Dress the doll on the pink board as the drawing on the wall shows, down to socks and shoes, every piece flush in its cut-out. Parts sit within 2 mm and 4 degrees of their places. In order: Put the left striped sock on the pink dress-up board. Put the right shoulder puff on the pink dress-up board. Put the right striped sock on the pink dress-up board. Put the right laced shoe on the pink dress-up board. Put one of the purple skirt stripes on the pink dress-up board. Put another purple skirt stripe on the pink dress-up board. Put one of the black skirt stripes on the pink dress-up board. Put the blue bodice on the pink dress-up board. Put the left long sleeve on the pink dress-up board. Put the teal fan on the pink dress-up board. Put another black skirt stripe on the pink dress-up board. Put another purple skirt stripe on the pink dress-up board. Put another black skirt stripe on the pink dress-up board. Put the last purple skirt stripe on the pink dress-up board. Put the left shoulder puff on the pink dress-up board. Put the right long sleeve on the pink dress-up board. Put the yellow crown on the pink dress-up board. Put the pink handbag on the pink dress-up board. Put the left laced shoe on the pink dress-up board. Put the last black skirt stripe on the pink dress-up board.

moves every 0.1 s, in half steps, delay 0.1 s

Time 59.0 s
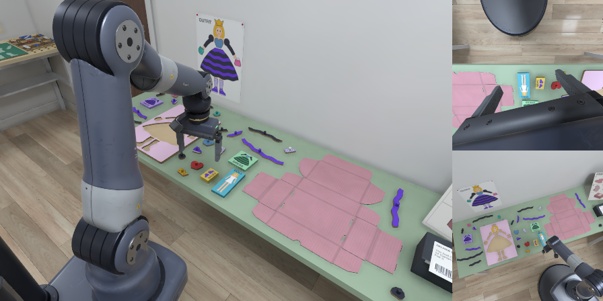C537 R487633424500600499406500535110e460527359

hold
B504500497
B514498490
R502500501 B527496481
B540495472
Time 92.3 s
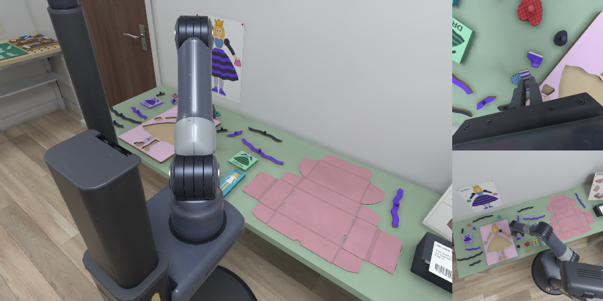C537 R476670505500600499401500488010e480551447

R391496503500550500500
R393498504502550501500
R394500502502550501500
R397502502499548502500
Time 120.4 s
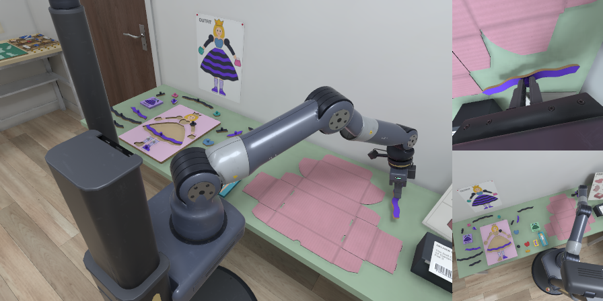C537 R654671425526595485549500587010e565575410

R406474544500482500500
R402486547499482502500
R400494545499482502500
R397496548500482500500
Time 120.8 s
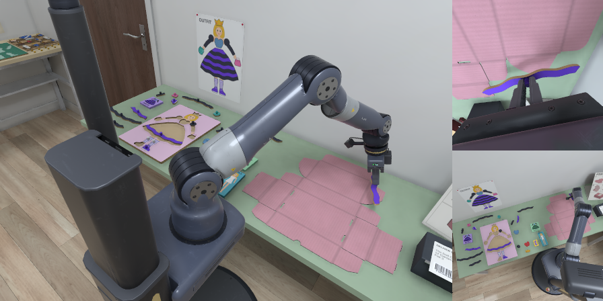C537 R634666435528595488536501593010e553559414

R399498547500482500500
R399498547500482500500
R400500545501482503500
R400500545501480503500
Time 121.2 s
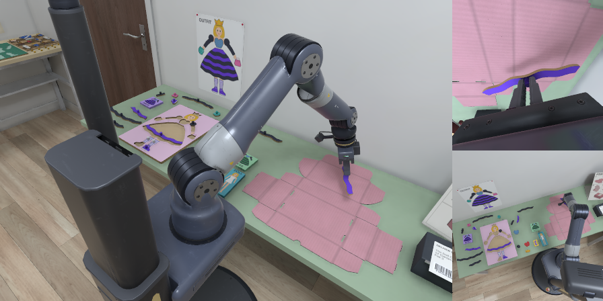C537 R612666445530595492523501597010e542550418

R399500547500480500500
R402498547500482500500
R400498545502482501500
R400500545502482501500
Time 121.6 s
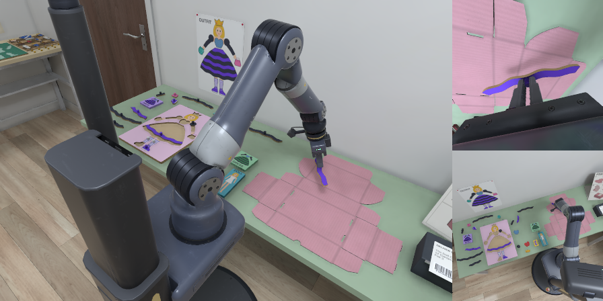C537 R590666456531595496509501600010e530545422

R400500545500482500500
R399500547499480502500
R399498547501480503500
R403500545502482501500
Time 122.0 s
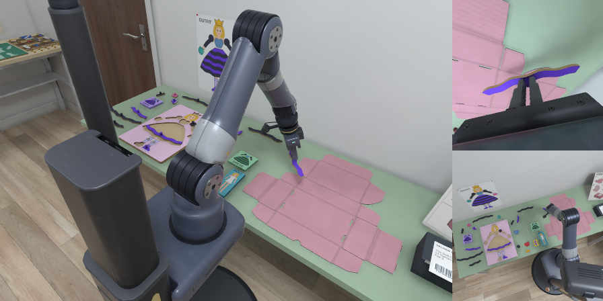C537 R569666467531595501494501600010e519542427

R402500547500482500500
R400498545500482500500
R402498544501482503500
R400500545501480503500
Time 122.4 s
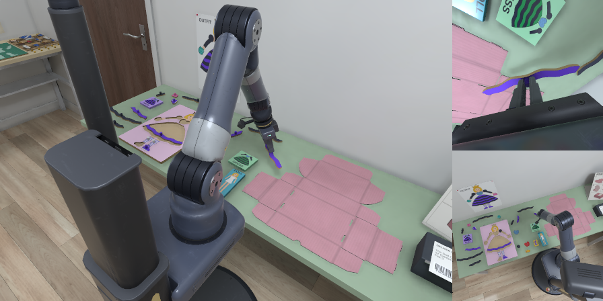C537 R547666477531595505481501598010e508540431

R402500547500480500500
R402500547500482500500
R403500545502482501500
R400500545501480503500
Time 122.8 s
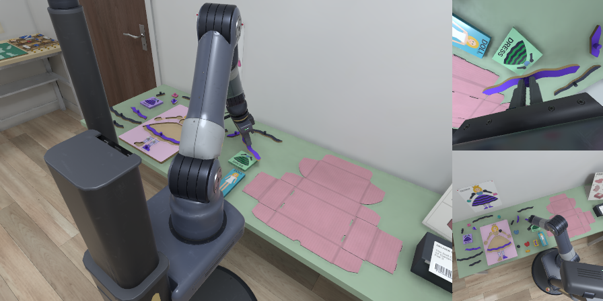C537 R526666488530595509467501594010e497541435

R400498545501480503500
R403498545500482500500
R403498545500482500500
R402498547502482501500
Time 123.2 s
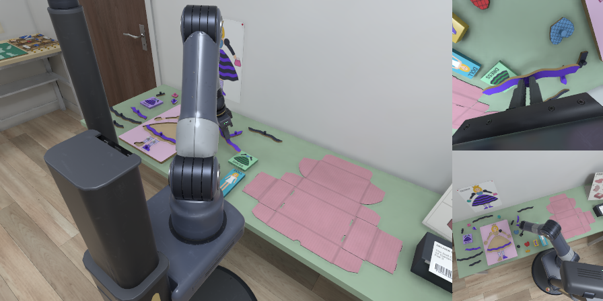C537 R504666499528595513453502588010e486544439

R403498545502482501500
R400500545500480500500
R403498545501480503500
R403498545501480503500
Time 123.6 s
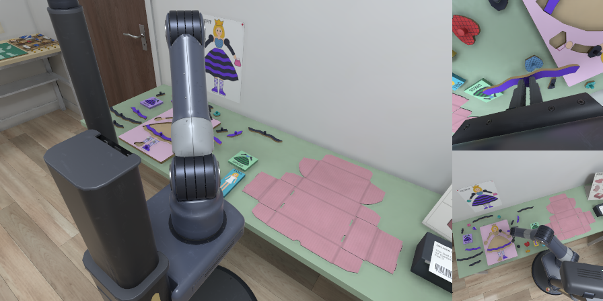C537 R482666509526595517441502581010e476548443

R404498543500482500500
R403500545500482500500
R403504545502482501500
R406510544502482501500
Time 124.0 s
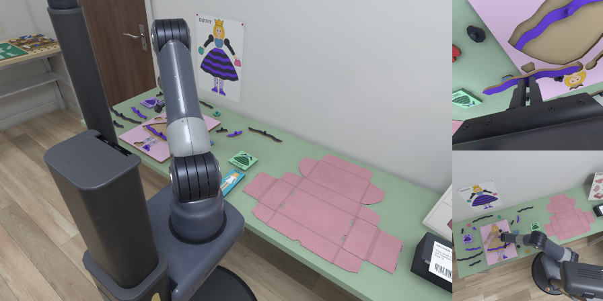C537 R461667520523595520430502572010e465556448

R415516539502484501500
R425524535502484501500
R442534528502488501500
R460542519500492500500
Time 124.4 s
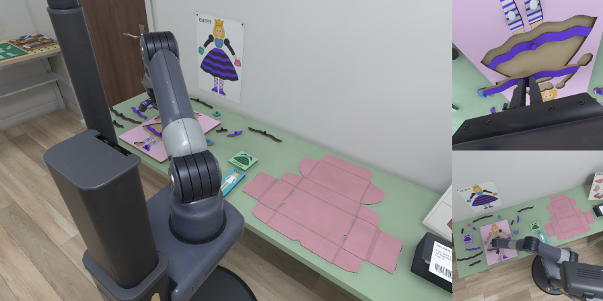C537 R443671529520595523422501563010e457566453

R480542508
R494536501
R501520498
hold
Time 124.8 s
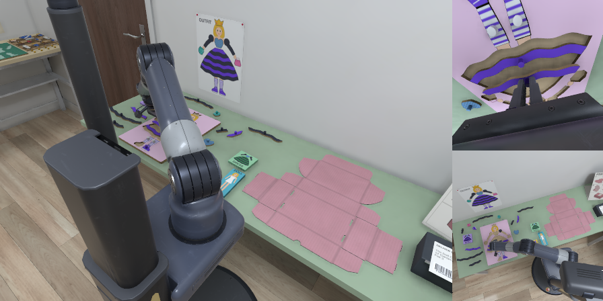C537 R439680530520595523421501561010e455572455

hold
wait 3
R504498498
hold
hold
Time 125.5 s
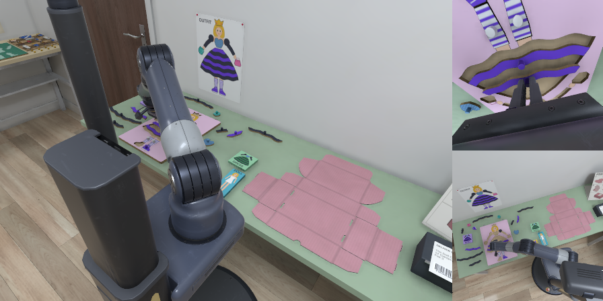C537 R440680530519595523421501561010e455572455

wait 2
R500498500
R502500501
R501502498
R501506498
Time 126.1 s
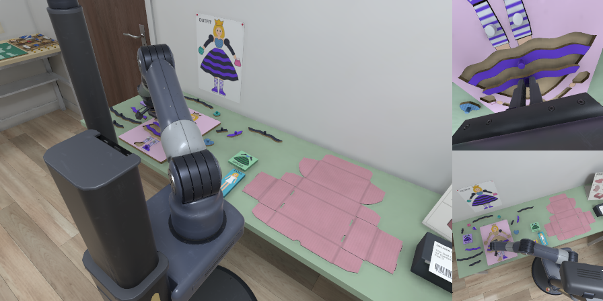C537 R440681531519595523421501561010e455572456

R501508498
R501508498
R501508498
hold
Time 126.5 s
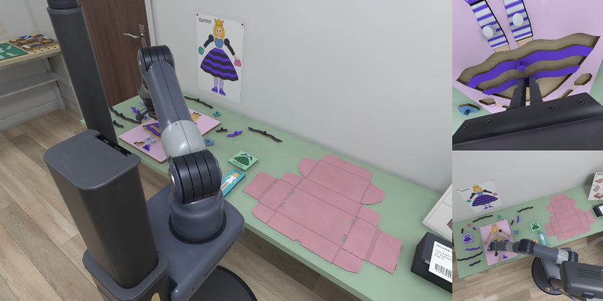C537 R440683531519595523421501561010e455573456

hold
hold
R501498498501500498514
hold
hold
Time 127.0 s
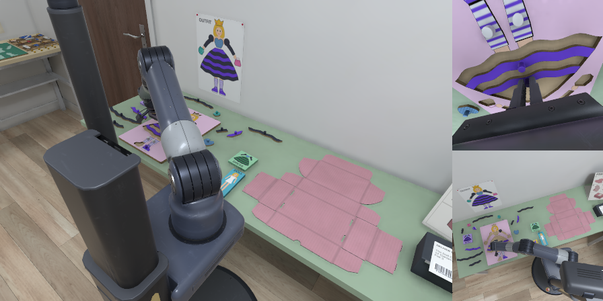C537 R440683531520595524421501561016e454574456

hold
hold
hold
R504476498
R511454498501500503500
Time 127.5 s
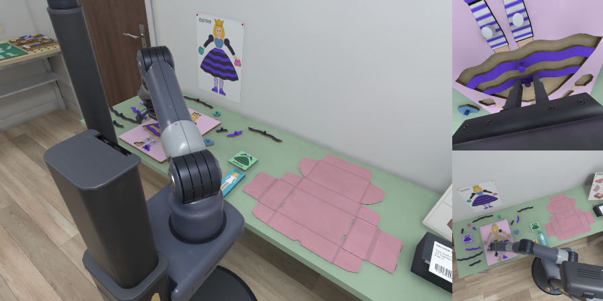C537 R440683531520595524421502561024e455572456

R536448498499502504500
R562458499498504503500
R585470500495506504500
R601482502494506505500
